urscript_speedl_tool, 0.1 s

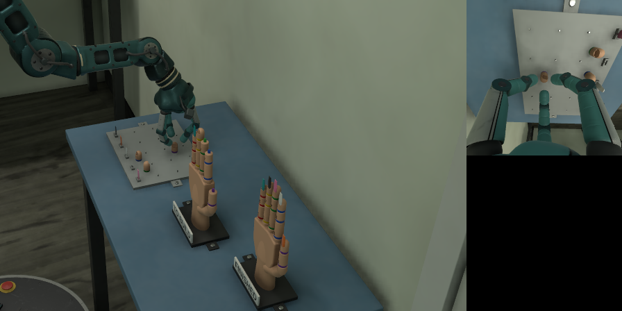R -98 1033 1515, 0 100 0, -100 0 7, 27, tips 0 -21 152, 19 11 152, -19 11 152. Base. Camera 1088, 3 58 81, 100 -5 0

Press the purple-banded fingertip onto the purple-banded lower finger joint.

speedl(in_tool([-0.001, 0.000, 0.055, 0.00, 0.00, 0.00]), a=5)
rq_move(209)
set_thumb([0.000, 0.000, 0.000])
set_index([0.000, 0.000, 0.000])
set_middle([0.000, 0.000, 0.000])
set_base([0.000, 0.000, 0.00])
